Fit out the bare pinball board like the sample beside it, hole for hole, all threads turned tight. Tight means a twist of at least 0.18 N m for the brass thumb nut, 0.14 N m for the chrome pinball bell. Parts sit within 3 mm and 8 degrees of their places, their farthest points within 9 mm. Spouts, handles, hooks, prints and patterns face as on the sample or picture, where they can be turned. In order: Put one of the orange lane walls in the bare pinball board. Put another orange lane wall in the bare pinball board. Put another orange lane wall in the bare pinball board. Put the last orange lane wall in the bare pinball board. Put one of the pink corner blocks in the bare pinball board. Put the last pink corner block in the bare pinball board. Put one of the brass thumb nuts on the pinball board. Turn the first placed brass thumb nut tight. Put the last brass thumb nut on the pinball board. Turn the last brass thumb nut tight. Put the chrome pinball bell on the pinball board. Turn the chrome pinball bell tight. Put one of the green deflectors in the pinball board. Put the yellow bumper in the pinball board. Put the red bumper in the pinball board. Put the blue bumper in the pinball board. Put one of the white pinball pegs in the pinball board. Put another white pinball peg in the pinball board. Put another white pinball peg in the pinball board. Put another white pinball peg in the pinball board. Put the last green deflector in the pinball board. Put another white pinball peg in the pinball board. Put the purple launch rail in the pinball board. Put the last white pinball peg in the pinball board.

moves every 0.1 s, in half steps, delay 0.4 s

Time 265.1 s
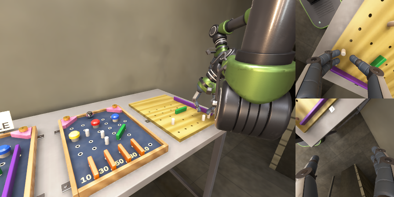C521 R601539459500600500496500600126t500425646i512574647m488574647e623452399 L560571395500600500409500542023t500521646i512481647m488481647e541529310

L500500497
hold
hold
hold
hold
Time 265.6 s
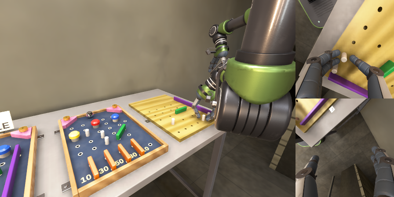C521 R601538459500600500496500600126t500425646i512574647m488574647e623452399 L561579395500600500409500542023t500521646i512481647m488481647e541529309

hold
L498500499
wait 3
L500496497t500495500i500505500m500504500
L498496499t500494500m500505500
L498496499t500494500i500506500m500505500
Lt500494500i500506500m500505500
L501498498500502500500t500494500i500506500m500505500
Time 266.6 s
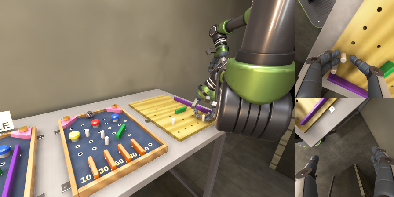C521 R601538459500600500496500600126t500425646i512574647m488574647e623452399 L561579395500600500409500542023t500521646i512481647m488481647e541529309

Lt500494500i500506500m500505500
Lt500494500i500506500m500505500
L501498498t500497499i500502499m500502499
L501492498t500494497i500504498m500504498
L500482497t500491495i500506496m500507496
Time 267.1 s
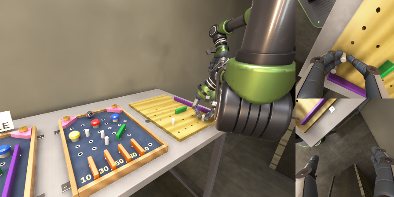C521 R601538459500600500496500600126t500425646i512574647m488574647e623452399 L560579395500600500409500542008t500512646i512488647m488487647e541529309

L498462499t500491495
L494442498t500491496i500507497m500509497
L478430499t500494498i500504499m500507498
L457432499t500495498
L425452498
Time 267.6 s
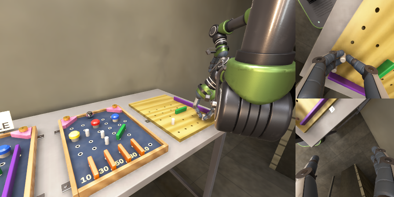C521 R601538459500600500496500600126t500425646i512574647m488574647e623452399 L560578395500600500410500543003t500509646i512491647m488489647e541529309

L398472499498500499500
L380488501
L372494500t500493497i500505498
L371498502500500500500t500492497m500508497
L371500499i500506498m500509497
